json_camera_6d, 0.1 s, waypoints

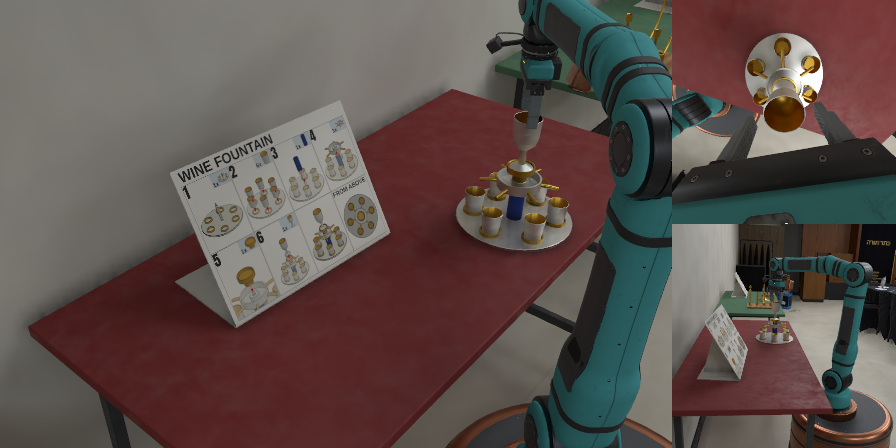R 389 -223 1473, 1 83 56, 10 -56 82, 80. Camera 899, -1 -83 -56
{"arm": {"position": [0.389, -0.223, 1.473], "rotation": [-0.995, -0.046, 0.090, 0.100, -0.556, 0.825], "gripper": 0.080}}

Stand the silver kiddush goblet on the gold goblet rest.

{"arm": {"position": [0.389, -0.254, 1.416], "rotation": [-0.994, -0.057, 0.092, 0.108, -0.558, 0.823], "gripper": 0.080}}
